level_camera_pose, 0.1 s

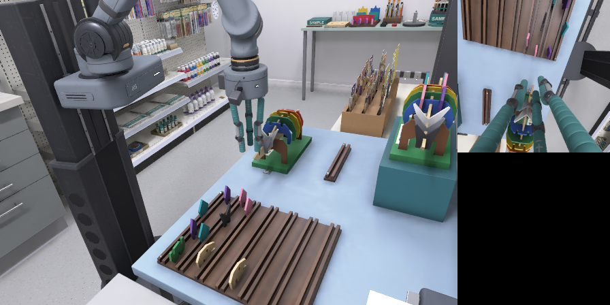R 18 391 718, -1 100 -1, -91 -1 -42, 28. Base. Camera 1342, -5 49 87, 100 9 0
R504598430499600499409499458028 B500500500

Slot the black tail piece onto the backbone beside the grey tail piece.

R502600424500600499404500473028
